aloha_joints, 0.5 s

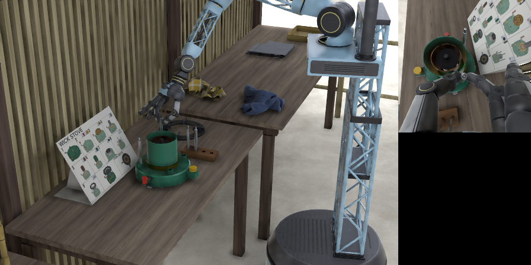R joints 24 73 41 97 -39 4 52, 809 218 233, 30 53 -79, 89 -45 4, 7, tips 0 -18 175, 30 102 174, 0 13 177, -30 96 176. Torso joints 811. Base. Camera 247 2766 1420, 14 -89 -43, -99 -15 0
[0.414, 1.270, 0.717, 1.686, -0.686, 0.077, 0.900, 0.05, 0.000, -0.018, 0.175, 0.030, 0.102, 0.174, 0.000, 0.013, 0.177, -0.030, 0.096, 0.176, 0.811, 0.000, 0.000, 0.000]

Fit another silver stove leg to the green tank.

[0.438, 1.392, 0.827, 1.532, -0.615, 0.251, 0.644, 0.00, 0.000, 0.003, 0.165, 0.030, 0.108, 0.169, 0.000, -0.020, 0.159, -0.030, 0.095, 0.176, 0.812, 0.000, 0.000, 0.000]
